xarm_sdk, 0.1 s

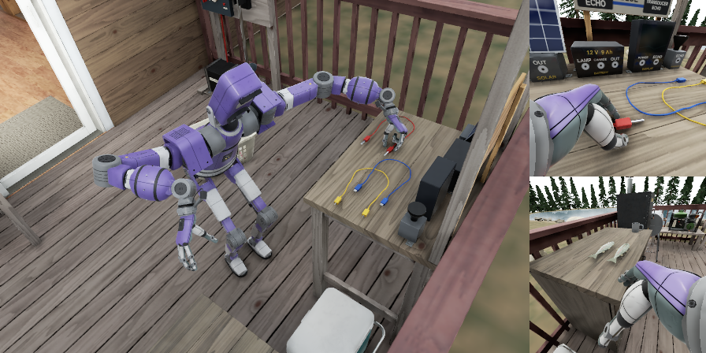R 481 -381 154, 54 20 -82, 34 -94 0, 96, tips 15 -12 123, 21 106 124, 4 106 125, -13 107 122. L 482 573 15, 11 -56 -82, -98 -20 0, 20, tips 15 -23 124, 15 -71 126, 6 -44 75, -10 -40 66. Base. Camera 1241 -599 1256, -58 38 -72, 62 78 -10
right.set_servo_cartesian([480.9, -381.0, 154.4, 179.8, -35.1, 20.2])
right.set_gripper_position(850)
right.move_thumb(14.9, -12.1, 123.0)
right.move_index(21.1, 105.7, 124.2)
right.move_middle(4.0, 106.3, 125.3)
right.move_ring(-12.5, 106.7, 121.6)
left.set_servo_cartesian([481.6, 573.3, 14.6, 179.8, -35.1, -78.1])
left.set_gripper_position(173)
left.move_thumb(15.1, -22.6, 124.1)
left.move_index(15.3, -70.8, 125.6)
left.move_middle(6.1, -43.5, 74.6)
left.move_ring(-10.1, -40.4, 66.2)
base.move(0.0, 0.0, 0.0)

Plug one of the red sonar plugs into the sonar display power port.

right.set_servo_cartesian([480.9, -380.9, 154.5, 179.8, -35.1, 20.2])
right.move_thumb(14.9, -12.0, 123.1)
right.move_index(21.1, 105.6, 124.3)
right.move_ring(-12.6, 106.7, 121.6)
left.set_servo_cartesian([481.7, 573.2, 15.5, 179.8, -35.1, -78.1])
left.set_gripper_position(154)
left.move_thumb(15.1, -24.5, 124.1)
left.move_index(15.2, -67.7, 125.6)
left.move_middle(6.1, -43.5, 74.7)
left.move_ring(-9.8, -40.4, 65.7)
